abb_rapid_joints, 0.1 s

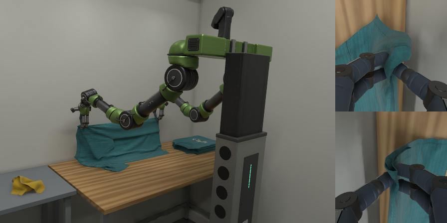R joints 5 43 71 11 -62 167, 809 -266 1050, 21 2 -98, -97 -12 -21, 0, tips 0 -4 146, 12 12 146, -12 12 146. L joints 13 45 66 17 -62 159, 810 343 1050, 20 -3 -98, 97 -12 21, 0, tips 0 7 145, 12 -10 147, -12 -10 146. Torso joints 660. Base. Camera -807 1124 1449, 72 -67 -16, -67 -74 5
T_ROB_R: MoveAbsJ [5.5,43.0,70.6,10.8,-62.5,167.3], vmax, fine, tool0;
T_ROB_R: g_MoveTo 0.0;
T_ROB_R: Set_thumb [0.0,-4.3,145.6];
T_ROB_R: Set_index [11.5,11.9,146.4];
T_ROB_R: Set_middle [-11.5,12.0,146.3];
T_ROB_L: MoveAbsJ [12.6,45.5,66.2,17.5,-62.3,159.3], vmax, fine, tool0;
T_ROB_L: g_MoveTo 0.3;
T_ROB_L: Set_thumb [0.0,7.2,145.2];
T_ROB_L: Set_index [11.5,-10.1,146.7];
T_ROB_L: Set_middle [-11.5,-10.2,146.0];
Set_torso [659.7];
Set_base [0.0,0.0,0.0];

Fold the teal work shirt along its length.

T_ROB_R: MoveAbsJ [5.5,43.2,70.2,10.9,-62.2,167.2], vmax, fine, tool0;
T_ROB_R: Set_thumb [0.0,27.4,123.9];
T_ROB_R: Set_index [11.5,-12.8,133.8];
T_ROB_R: Set_middle [-11.5,-12.6,133.8];
T_ROB_L: MoveAbsJ [12.6,45.7,65.7,17.5,-62.0,159.2], vmax, fine, tool0;
T_ROB_L: g_MoveTo 0.0;
T_ROB_L: Set_thumb [0.0,-24.3,124.5];
T_ROB_L: Set_index [11.5,16.1,132.9];
T_ROB_L: Set_middle [-11.5,13.5,133.8];
